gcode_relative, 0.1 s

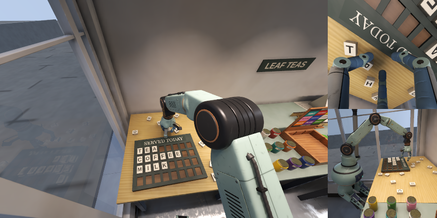R 507 249 70, 0 0 -100, -38 92 0, 42, tips 0 -29 146, 25 14 146, -26 15 147. Base. Camera 63 220 671, 74 9 -66, 12 -99 0

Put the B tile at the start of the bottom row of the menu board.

G91 G1 X17.0 Y0.5 Z-5.2 A0.0 B0.0 C-1.9 S42.6
